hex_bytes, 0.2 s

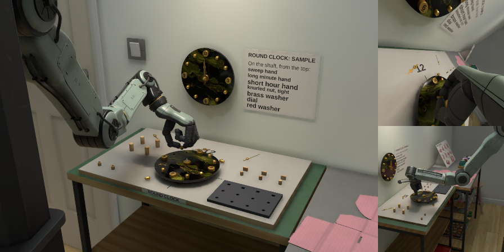R -36 594 1255, 3 98 -21, 99 -5 -13, 0, tips 22 41 129, 25 67 131, 8 52 82, -13 49 72. Base. Camera 1517, -1 38 93, 100 2 0

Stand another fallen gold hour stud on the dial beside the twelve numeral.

8308197FE7FC6FD6A6FFD800800800800800800800800800800800800800800800
